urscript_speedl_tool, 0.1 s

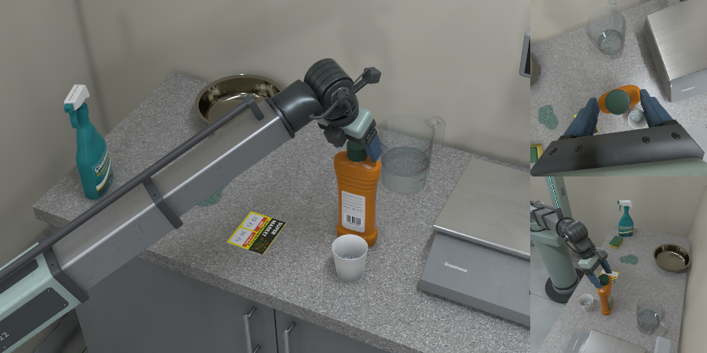R 106 1067 1307, 25 91 33, 80 0 -60, 72. Camera 2189, -4 65 76, 100 6 0

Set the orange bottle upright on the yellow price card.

speedl(in_tool([-0.003, -0.001, 0.016, 0.00, 0.00, 0.00]), a=5)
rq_move(59)
